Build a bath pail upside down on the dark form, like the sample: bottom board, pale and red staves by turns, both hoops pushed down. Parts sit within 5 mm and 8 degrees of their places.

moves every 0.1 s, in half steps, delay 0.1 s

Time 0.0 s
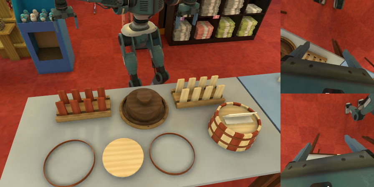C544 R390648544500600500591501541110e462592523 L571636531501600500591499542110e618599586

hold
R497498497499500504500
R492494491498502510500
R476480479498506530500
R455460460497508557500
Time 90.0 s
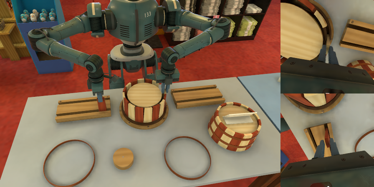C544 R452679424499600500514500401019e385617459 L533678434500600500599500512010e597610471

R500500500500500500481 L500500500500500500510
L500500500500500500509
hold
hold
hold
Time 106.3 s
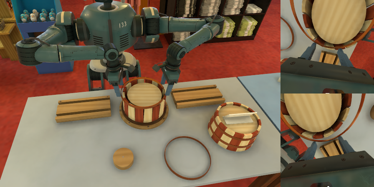C544 R478670433513599497488499401072e400604412 L534670433486599497483501599072e594613488

hold
R523496503500494492500
L482498501
hold
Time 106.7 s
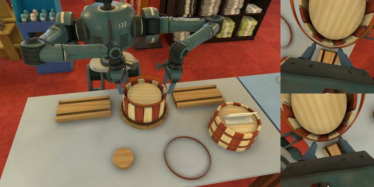C544 R479670434513599497487499401072e401604412 L535671434486599497484501599072e595613489

hold
R520494500504494490500 L480500500503506509500
R518496499507494490500 L479500498507506510500
R516496496511494492500e493510499 L477502497513504510500
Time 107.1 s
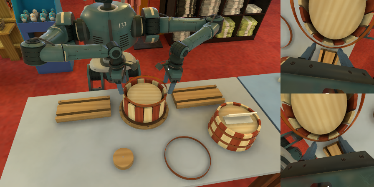C544 R480670434513599499487501401072e400604412 L535671434486599499484499599072e594613488

R514496494516494493500e493510499 L476504496514504511500
R517500494e494514497 L479506496510504510500
R518502499 L482506498
R524496504500494494500 L486506506497504511500
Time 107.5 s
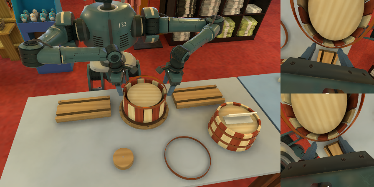C544 R479670433512599507487509401071e399606412 L534672433485599507484490598071e593612484

R528492509497494500500 L491508508496504516500
R531492514494494500500 L493510513494504517500
R528496517493494499500 L489510517493504515500
R518498519492494497500 L480510520490504513500
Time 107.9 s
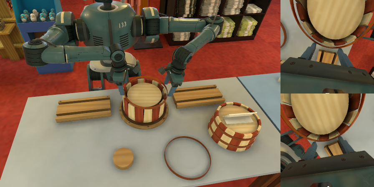C544 R481670434507600505487506401071e405603412 L536674435479598505484492598071e595615491

R511500520492494494500 L473510518489504511500
R506504514490494493500 L467508512489504508500
R501508507490494490500 L465506504489504506500
R501512499490494487500 L466504497489504506500
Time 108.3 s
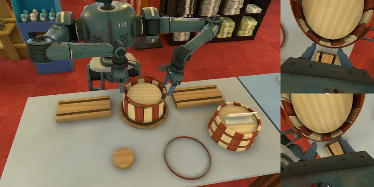C544 R479671437505600497487498401071e406601413 L534676437478597497484499599071e596617494

R506512492492494486500 L469502491490504504500
R513512487493492484500 L476500487492504500500
R518512487494492483500 L483498486493504499500
R526512489497494483500 L489496489494504497500
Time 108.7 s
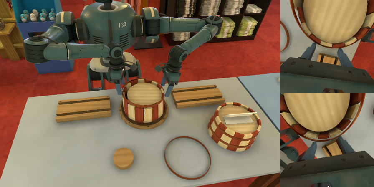C544 R477674435510599491488493401071e403602413 L532677435482598491484506599071e595616492

R530512493499494482500 L493494493497504497500
R530510499502492482500 L493492499500504497500
R528508503503492483500 L491492503503504497500
R524504504 L487496504
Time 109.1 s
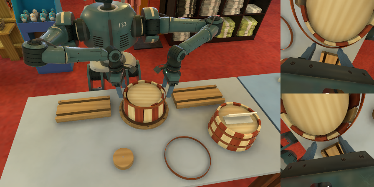C544 R479677434517598491487493401071e401606412 L534676434489599491484507598071e595615489

R521500504503494492500 L482504504501504507500
R517498506506494494500 L479510507506504511500
R514498509509494497500 L477514508508504514500
R515502507509494497500 L477516508508504514500
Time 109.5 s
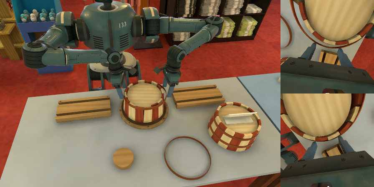C544 R479678434516599495487497401071e401607412 L534678435488599495484504599071e595615489

R517506506507494496500 L480516505506504511500
L480510503
hold
hold
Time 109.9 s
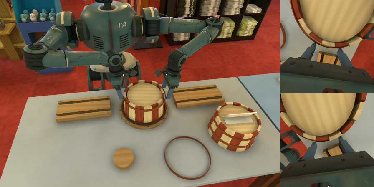C544 R479679435514599499487501401071e401608411 L534681435486599498484499599071e595616488

hold
R518496502
R518500502 L480504503
R520516503 L480520503
R520534503 L483536503
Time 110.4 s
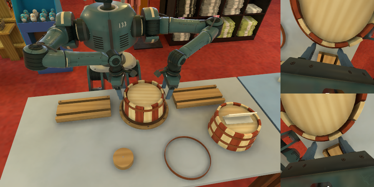C544 R478681435514599499487501401071e401609411 L534683435486599498484499599071e595616488

R520546503e513524496 L482548501e496508490
R518550502 L482552501e497506486
R518540502 L482542501
R518528502 L482530501
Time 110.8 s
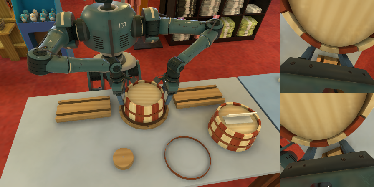C544 R479692435514599499487501401071e403614411 L534693435486599498484499599071e594618485

R518518502 L482520501
R518512502 L482514501
R520506503 L482508501
R518502502 L482504501
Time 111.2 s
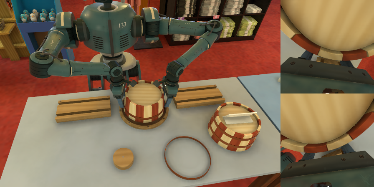C544 R479695435514599499487501401071e404616410 L534696436486599498484499599071e594619485

hold
hold
R516500502 L487500501
R507498501 L493498501
R499496501 L504498501
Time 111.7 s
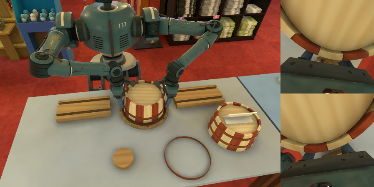C544 R479695435515599499488501401071e403617410 L534696435485599498485499599071e594619485

R487494501 L514496503
R482490501 L518490502500502503500
R483482500 L514480500
R484456498 L514452500
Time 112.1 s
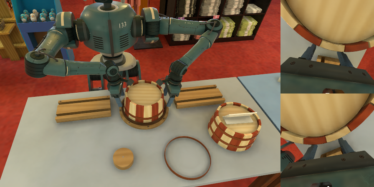C544 R476693435518598499490501401070e398615411 L537694436483598499486499599070e595619489

R480428500 L520424500
R477408500 L524404502
R475402500e462436518 L525396503
R475406500e460442519 L524402502
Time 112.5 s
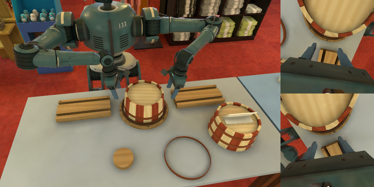C544 R471674435518598499490501401070e390604414 L542675436483598498486499599070e596617497

R477418500 L523414500
R486446500 L514442500
R493472499 L508470500
R499490499 L503490500
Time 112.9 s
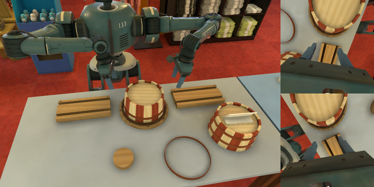C544 R467662435517598499490501401070e385598417 L545661436483598498486499599070e596615499

hold
hold
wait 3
L500502500
hold
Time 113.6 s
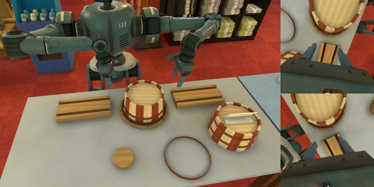C544 R467661435517598499490501401070e385598417 L545661436483598499486499599070e596615498

hold
hold
L499500493500502500504
L497500477500506500500
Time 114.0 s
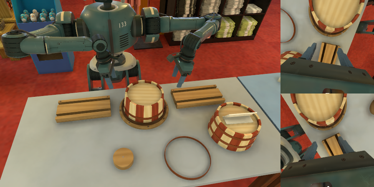C544 R467661435517598499490501401070e385598417 L545661435483598499486499599074e596615498

L495500446500514497500
L491500416500522494500e482464414
L488500391500530492500
L488502374499534490500
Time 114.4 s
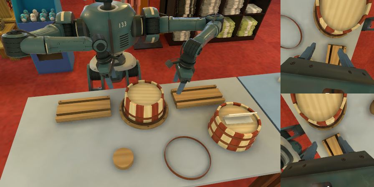C544 R467661435517599499490501401070e385598417 L544661419486599502502499600074e592608480

L487518367497536489500
L487538367496536490500
L488580366494536491500e429520390
L490618367494536491500e417542393
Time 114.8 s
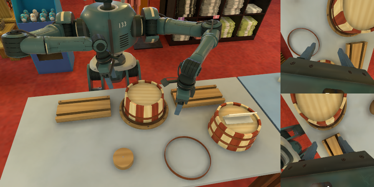C544 R467661435517598499490501401070e385598417 L541670390494600503529499596074e578608455

R500500500 L491638380494532491500
L492632401493526493500
L496596436494518494500
L497556466497510497500
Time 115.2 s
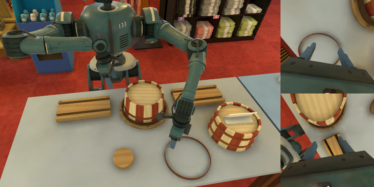C544 R467661435517599499490501401070e385598417 L539696369500600501547499588074e560622438

L500524486
hold
hold
hold
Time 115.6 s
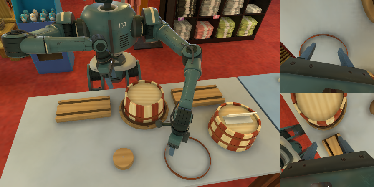C544 R467661435517598499490501401070e385598417 L539699367500600500549500587074e558624437

hold
L500508500
L500516500
L500528500
L500534500
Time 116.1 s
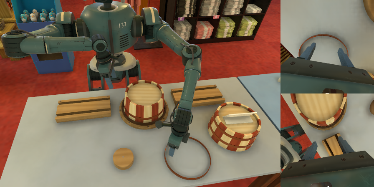C544 R467661435517598499490501401070e385598417 L539702367500600500548500587074e557626436

L493528504
L482516510
L466506520
L452502528
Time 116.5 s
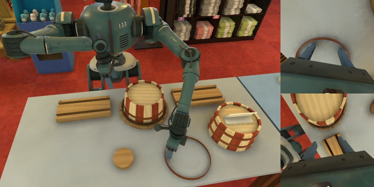C544 R467661435517598499490501401070e385598417 L537706368500600500549500587074e557628436

L442500532
L436500535
L436498535
R500500500500500500504 L440500533
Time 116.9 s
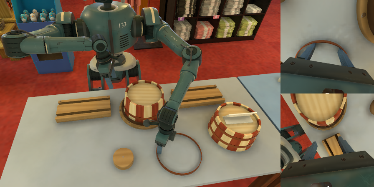C544 R467661435517598499490501401070e385598417 L523707376500600500549500587074e558626437

L455500525
R501500496 L469500517
R509500483 L486498508
R520500466500498500500 L496494501
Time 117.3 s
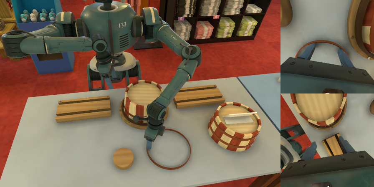C544 R468661435517598499490501401074e385598416 L515707381500600500549500587074e557625436

R537500435 L504478499e501484499
R552500407500498500500 L510466496500498500500e508472503
R562502389497496500500e551514486 L526468495501494501500e514482509
R566506382497496500500e564518485 L547476491503486506500
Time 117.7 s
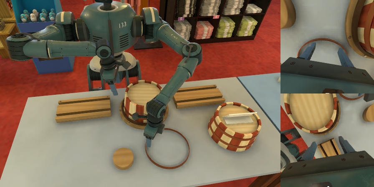C544 R476661419517599500491501400074e393601414 L516702380500600500548500588074e559621437

R569530379499496499500e572530485 L585486481503476509500
R569562379499496499500 L616498476504466513500
R563592387497496500500 L628500473504464513500
R559612397 L623500474504464513500
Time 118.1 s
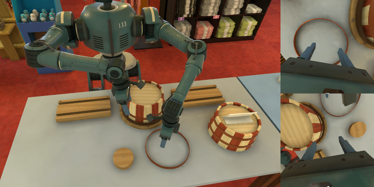C544 R491670393517599500495501400074e411611411 L536699376492600502529500596074e567623442

R549616413497498500500 L606500477503468511500
R539608428 L591504481500474508500
R529588447 L567504485499480507500
R516554470 L537502492
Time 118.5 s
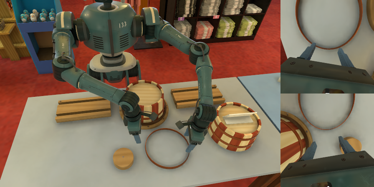C544 R501694376517599500496501400074e429628414 L558699371484599501507500600074e567627443

R507522487 L513500496500496500500
R501506496
hold
L500502500
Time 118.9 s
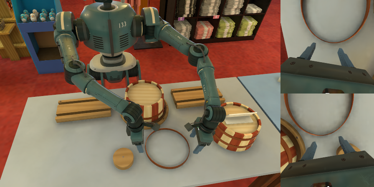C544 R502698373517599500496500400074e432630416 L561700370483599500504500600074e567628443

hold
R501502501500498500500 L500502500
R503508500 L500508500
R506518500 L497518500
R510528502 L493528501
